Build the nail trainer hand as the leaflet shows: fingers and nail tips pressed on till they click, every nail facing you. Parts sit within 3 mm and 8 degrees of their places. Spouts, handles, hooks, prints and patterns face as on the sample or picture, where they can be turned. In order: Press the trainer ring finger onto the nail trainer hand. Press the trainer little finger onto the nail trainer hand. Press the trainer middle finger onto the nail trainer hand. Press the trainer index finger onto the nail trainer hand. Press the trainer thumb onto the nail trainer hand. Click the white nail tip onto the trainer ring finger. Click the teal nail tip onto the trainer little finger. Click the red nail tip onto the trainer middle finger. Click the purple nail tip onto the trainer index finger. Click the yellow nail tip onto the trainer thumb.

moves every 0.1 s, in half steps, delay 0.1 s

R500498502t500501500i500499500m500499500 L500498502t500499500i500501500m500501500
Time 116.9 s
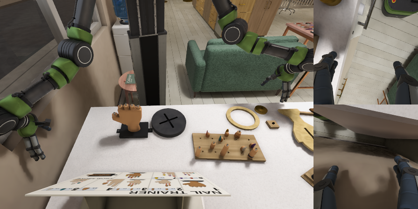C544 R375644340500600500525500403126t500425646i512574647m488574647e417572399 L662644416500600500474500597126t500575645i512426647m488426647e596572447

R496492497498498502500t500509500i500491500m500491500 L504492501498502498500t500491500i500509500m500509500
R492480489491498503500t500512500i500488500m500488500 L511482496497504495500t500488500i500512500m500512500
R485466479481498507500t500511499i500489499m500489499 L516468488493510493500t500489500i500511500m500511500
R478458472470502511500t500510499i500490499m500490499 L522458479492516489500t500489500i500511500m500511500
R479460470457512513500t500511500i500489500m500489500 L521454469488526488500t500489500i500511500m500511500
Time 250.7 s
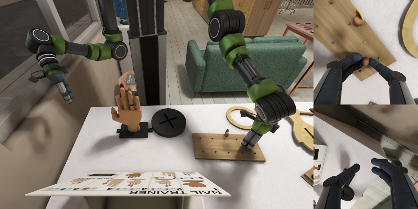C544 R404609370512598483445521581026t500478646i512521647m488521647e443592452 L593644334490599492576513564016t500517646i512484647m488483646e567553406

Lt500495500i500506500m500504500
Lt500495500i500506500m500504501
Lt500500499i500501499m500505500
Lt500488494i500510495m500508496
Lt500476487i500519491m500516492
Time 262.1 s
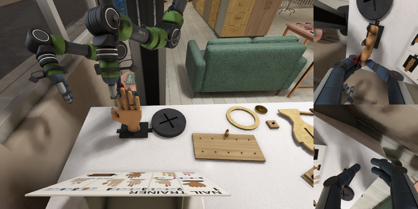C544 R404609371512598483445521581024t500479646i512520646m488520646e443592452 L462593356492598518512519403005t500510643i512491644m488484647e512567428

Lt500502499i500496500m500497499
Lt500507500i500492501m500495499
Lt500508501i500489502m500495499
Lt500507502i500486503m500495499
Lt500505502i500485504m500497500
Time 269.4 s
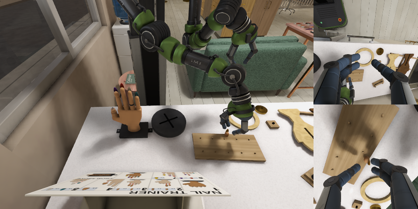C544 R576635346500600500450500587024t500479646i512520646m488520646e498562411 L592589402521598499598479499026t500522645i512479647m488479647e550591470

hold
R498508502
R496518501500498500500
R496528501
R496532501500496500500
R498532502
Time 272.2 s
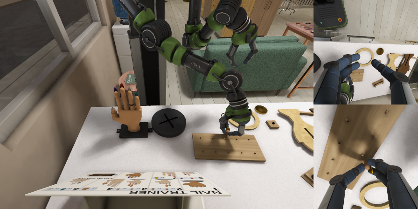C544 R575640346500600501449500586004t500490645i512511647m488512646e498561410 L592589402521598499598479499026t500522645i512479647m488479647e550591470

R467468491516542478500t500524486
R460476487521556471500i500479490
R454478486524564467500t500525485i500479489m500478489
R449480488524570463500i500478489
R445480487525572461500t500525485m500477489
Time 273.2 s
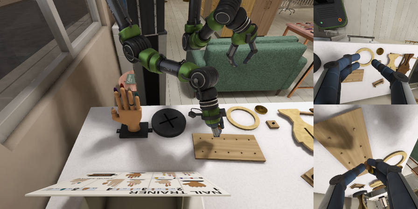C544 R559629341549587507527477594004t500491644i512511646m488512646e476578416 L592589402521598499598479499026t500522645i512479647m488479647e550591470

R437484492522576463500t500528483m500474487
R434482493522576463500
R434482495522576463500
R432482493522578463500
R432482495520578463500
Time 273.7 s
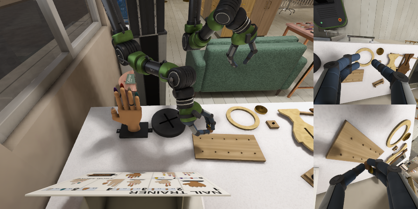C544 R547626338569571487562452562003t500491644i512511646m488512646e464585424 L592589402521598499598479499026t500522645i512479647m488479647e550591470

R432480495520578465500
R432480497520576465500
R432478497522576465500
R432478497522578463500
R431478499520578463500
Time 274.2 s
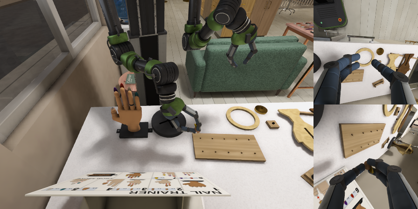C544 R533622336570557457568429516003t500491644i512511646m488512646e455589433 L592589402521598499598479499026t500522645i512479647m488479647e550591470

R429478499520578465500
R429478501520578465500
R429476499520578465500
R429478501520578465500
R429476499520578465500
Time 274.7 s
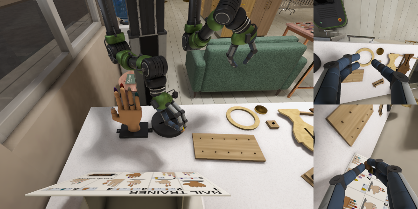C544 R518617335551550430543415471003t500491644i512511646m488512646e450591440 L592589402521598499598479499026t500522645i512479647m488479647e550591470

R429476501522578467500
R429474501520580467500t500527484i500475486m500474486
R431474501520580467500
R431474503520580467500
R430474505520580467500
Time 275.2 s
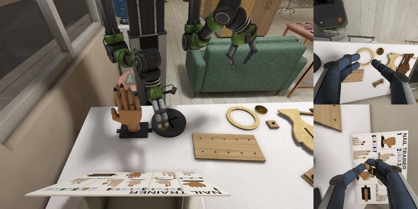C544 R503612335518552417497416446003t500491644i512511646m488512646e448591442 L592589402521598499598479499026t500522645i512479647m488479647e550591470

R430474505518580466500
R430474507518580466500
R432476507518580466500
R430474509518580466500
R429476511517580468500
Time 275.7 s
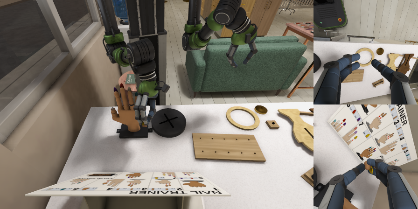C544 R488607336485563424448430452003t500491644i512511646m488512646e448591441 L592589402521598499598479499026t500522645i512479647m488479647e550591470

R427476510515580468500
R427476510514580466500
R429478513514580466500
R429478515514580466500
R432482519514580466500
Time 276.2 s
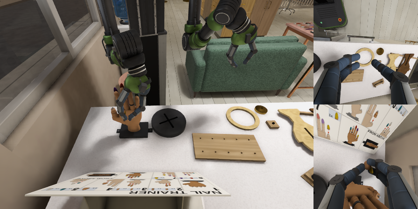C544 R472603338465577447414451486003t500491644i512511646m488512646e448590437 L592589402521598499598479499026t500522645i512479647m488479647e550591470

R435482524512580465500
R441486529512580463500
R446488534510580463500
R453490539510580463500
R461494542510578463500
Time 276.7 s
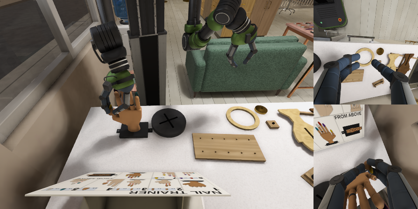C544 R459600343464590476410474535003t500491644i512511646m488512646e446590434 L592589402521598499598479499026t500522645i512479647m488479647e550591470

R471496544510576461500
R480498545510574461500
R487500542510568465500
R494504538509560469500
R497514532506548475500
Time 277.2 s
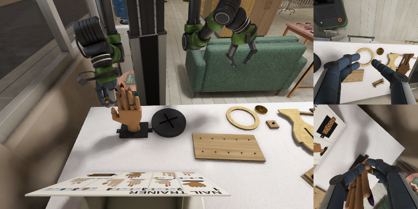C544 R454599352484599498437491577003t500491644i512511646m488512646e443591438 L591589402521598499598479499026t500522645i512479647m488479647e550591470

R500522524506538479500
R499528516
R501528508501512494500t500526485i500474486
R499520504500504498500
hold
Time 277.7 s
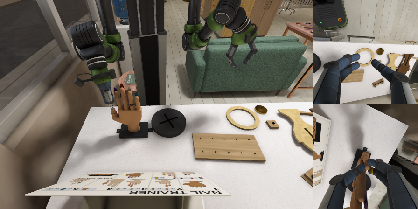C544 R454604357498600504457495590003t500491644i512511646m488512646e442591444 L591589402521598499598479499026t500522645i512479647m488479647e550591470

hold
hold
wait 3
R504500503
hold
hold
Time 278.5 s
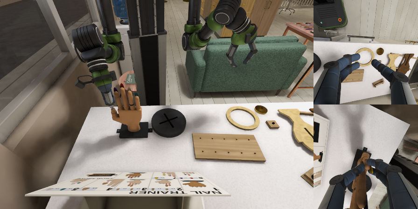C544 R454605357498600504458495590003t500491645i512511646m488512646e442591445 L591589402521598499598479499026t500522645i512479647m488479647e550591470

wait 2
R500500502500502500500
R500502500500508502500
R502506500500512502500
R502508500
R500512502
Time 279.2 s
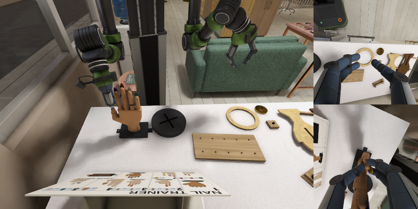C544 R454606357498600505461495592003t500491645i512511646m488512646e442591445 L591589402521598499598479499026t500522645i512479647m488479647e550591470

R500512502
R497514504
R500514502
R500516502
R500520502
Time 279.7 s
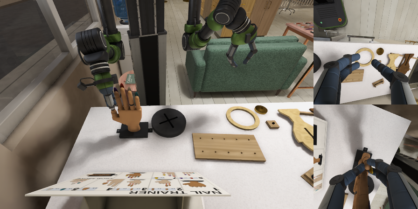C544 R454608357497600504463495593003t500491645i512511646m488511646e442592447 L592589402521598499598479499026t500522645i512479647m488479647e550591470

R499522504
R497524504
R497526504
R499526504t500529481i500477488m500476488
R500530502
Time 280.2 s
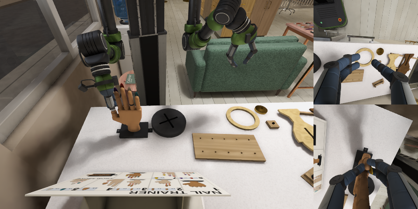C544 R454610357497600504463495593003t500491644i512511646m488511646e442592448 L592589402521598499598479499026t500522645i512479647m488479647e550591470

R500534502
R497538504
R498500500500500500500
R498500502
hold
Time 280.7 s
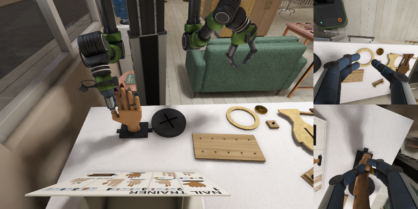C544 R454610356497600503463496593003t500492643i512511645m488512645e442591447 L592589402521598499598479499026t500522645i512479647m488479647e550591470

R500504502500500500500
Rt500527483i500475488
hold
R499502504
R499498504
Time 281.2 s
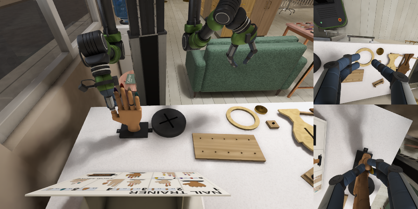C544 R454610356497600504463495593003t500492643i512512646m488512646e442592447 L592589402521598499598479499026t500522645i512479647m488479647e550591470

R499494504
hold
hold
hold
R499496504500500500500t500518491i500485494m500484494
Rt500503499i500497499m500497499
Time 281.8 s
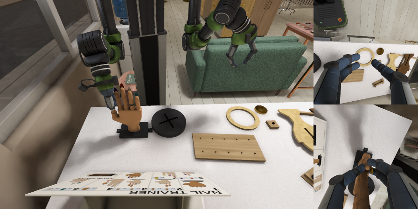C544 R454609356497600504463495593003t500491644i512511646m488512646e442592448 L591589402521598499598479499026t500522645i512479647m488479647e550591470

Rt500499500i500501500m500501500
Rt500498499i500502499m500502499
R500498502t500498499i500504499m500503499
Rt500494500i500507500m500506500
Rt500487501i500514501m500513501
Ri500515501m500514500
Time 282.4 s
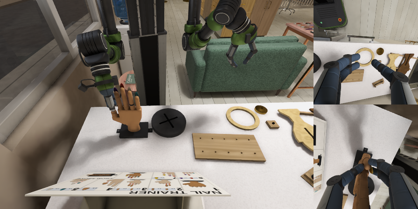C544 R454609356497600504463495593012t500486644i512515645m488516646e442592448 L591589402521598499598479499026t500522645i512479647m488479647e550591470

Rt500492501i500508500m500506500
Ri500501500 L500500502
R500494502i500498500m500498500
R500484502
R500470502
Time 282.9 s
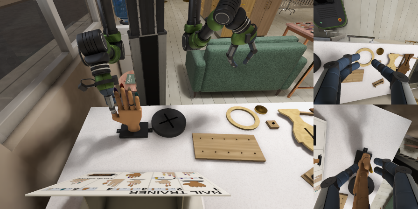C544 R454609357497600504463495593035t500474645i512526646m488526646e442592447 L592589402521598499598479499026t500522645i512479647m488479647e550591470

R500456502
R493446503
R478446509
R459456518
R437474526
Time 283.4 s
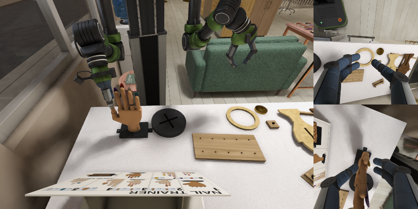C544 R453601357497600504463495593034t500474645i512525646m488525646e443591443 L592589402521598499598479499026t500522645i512479647m488479647e550591470

R426492533
R426504533
R436508530
R452508523
R467504515
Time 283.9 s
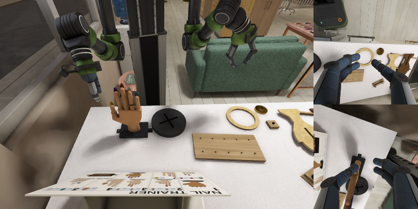C544 R440598362497600504463495593034t500474645i512525646m488525646e442592447 L591589402521598499598479499026t500522645i512479647m488479647e550591470

R482502509
hold
hold
hold
R510490500500498498500
R521482495t500507498i500495499m500496499
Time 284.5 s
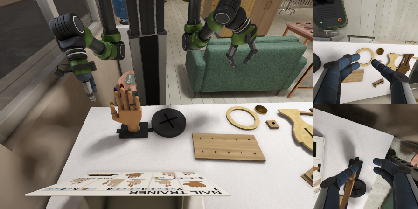C544 R435599364497600504463495593034t500474645i512525646m488525646e442592448 L591589402521598499598479499026t500522645i512479647m488479647e550591470

R536468490501494494500t500503500i500497500m500498500
R547460487501492494500t500506498i500495499m500495499
R562446482501490492500t500514495i500489497m500489497
R572438479502490490500t500501500i500499500m500500501
R580434479502490488500t500494503i500503502m500503502
